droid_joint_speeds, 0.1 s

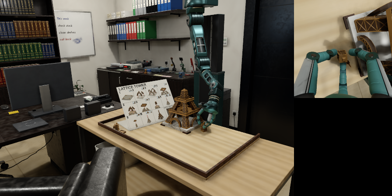R joints -56 22 47 -40 -39 -150, 408 317 55, 23 -26 -94, -73 -68 0, 35, tips 0 -26 152, 23 13 152, -21 12 151. Torso joints 823. Base. Camera 1519 1058 594, -64 -72 -26, -74 67 -4

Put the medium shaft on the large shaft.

[0.00, 0.00, 0.00, 0.00, 0.00, 0.00, 0.73, 0.000, 0.000, 0.000, 0.000, 0.000, 0.000, 0.000, 0.000, 0.000, 0.000, 0.000, 0.000, 0.00]
